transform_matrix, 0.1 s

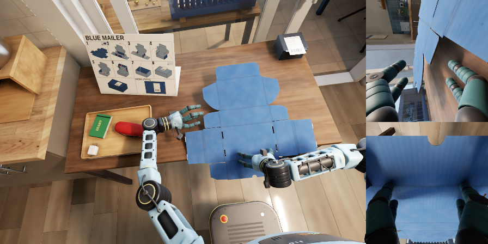R 396 -12 15, 47 -1 -88, 2 100 0, 112, tips 19 -66 131, 19 66 131, -19 66 131, -19 -66 131. L 607 207 57, 21 -96 -19, -4 19 -98, 74, tips 19 45 131, 19 -45 131, -19 -45 131, -19 45 131. Base. Camera 228 236 859, 41 5 -91, -11 -99 -10
right matrix: -0.883 0.020 0.468 0.396 0.018 1.000 -0.009 -0.012 -0.468 0.000 -0.883 0.015; gripper: 0.112; thumb: 0.019 -0.066 0.131; index: 0.019 0.066 0.131; middle: -0.019 0.066 0.131; ring: -0.019 -0.066 0.131
left matrix: -0.976 -0.043 0.212 0.607 -0.216 0.186 -0.958 0.207 0.002 -0.982 -0.191 0.057; gripper: 0.074; thumb: 0.019 0.045 0.131; index: 0.019 -0.045 0.131; middle: -0.019 -0.045 0.131; ring: -0.019 0.045 0.131
base: 0.000 0.000 0.000

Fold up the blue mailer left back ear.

right matrix: -0.884 0.019 0.467 0.396 0.017 1.000 -0.008 -0.011 -0.467 0.001 -0.884 0.014; thumb: 0.018 -0.065 0.131; index: 0.019 0.067 0.131; middle: -0.019 0.066 0.132
left matrix: -0.976 -0.043 0.212 0.606 -0.216 0.187 -0.958 0.184 0.002 -0.981 -0.192 0.056; gripper: 0.075; index: 0.019 -0.046 0.131
